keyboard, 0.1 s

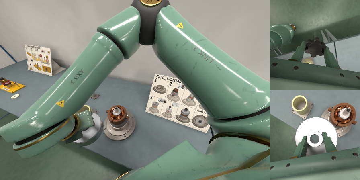R -203 343 162, -19 88 43, 92 0 40, 41. L -672 247 74, 0 100 0, -66 0 75, 50. Base. Camera 617, 0 69 72, 100 0 0

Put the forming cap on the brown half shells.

R> d7 f1 w9 x11 L> x11
